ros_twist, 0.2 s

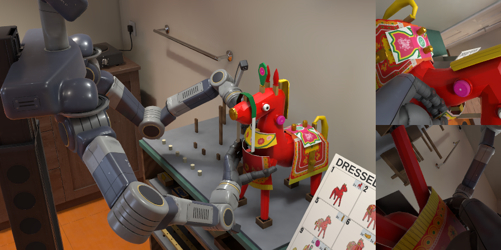R 537 -180 199, 92 22 34, -23 97 0, 96, tips 15 -22 117, 21 116 118, 4 112 123, -13 112 119, -28 106 101. L 526 -123 272, -43 -90 -5, -81 36 46, 0, tips 15 -40 124, 23 -54 125, 7 -54 125, -9 -40 61, -20 -39 55. Base. Camera 134 -1200 832, 18 88 -44, 98 -21 -4

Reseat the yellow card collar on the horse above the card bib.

right_twist: {linear: {x: 0.000, y: 0.000, z: 0.000}, angular: {x: 0.00, y: 0.00, z: 0.00}}
right_gripper: {position: 0.096}
right_thumb: {thumb_x: 0.000, thumb_y: 0.000, thumb_z: 0.000}
right_index: {index_x: 0.000, index_y: 0.000, index_z: 0.000}
right_middle: {middle_x: 0.000, middle_y: 0.000, middle_z: 0.000}
right_ring: {ring_x: 0.000, ring_y: 0.000, ring_z: 0.000}
right_little: {little_x: 0.000, little_y: 0.000, little_z: 0.000}
left_twist: {linear: {x: 0.000, y: 0.003, z: 0.006}, angular: {x: 0.00, y: 0.00, z: 0.00}}
left_gripper: {position: 0.000}
left_thumb: {thumb_x: 0.000, thumb_y: 0.000, thumb_z: 0.000}
left_index: {index_x: 0.000, index_y: 0.000, index_z: 0.000}
left_middle: {middle_x: 0.000, middle_y: 0.000, middle_z: 0.000}
left_ring: {ring_x: -0.005, ring_y: 0.001, ring_z: -0.012}
left_little: {little_x: -0.003, little_y: 0.000, little_z: -0.006}
cmd_vel: {linear: {x: 0.000, y: 0.000}, angular: {z: 0.00}}
